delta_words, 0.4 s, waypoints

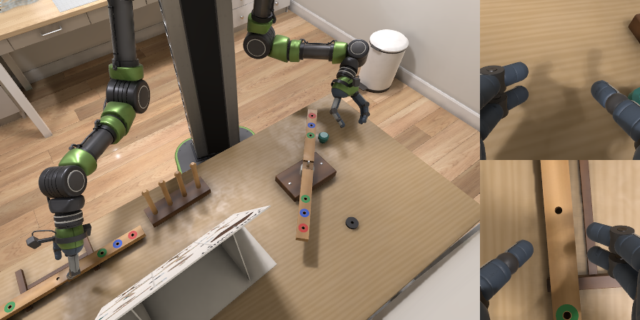R -471 803 292, -38 88 -27, -57 0 82, 47, tips 0 -33 145, 12 31 146, -12 32 146. L 350 812 773, 19 57 -80, -97 0 -23, 55, tips 0 37 145, 12 -36 146, -12 -36 146. Base. Camera 874, -3 80 60, 100 4 0

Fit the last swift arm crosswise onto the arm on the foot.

R down 36 tipaway 0 close 7t500505499i500496499m500496499 L right 0 open 1t500500500i500500501m500500501 B500500500
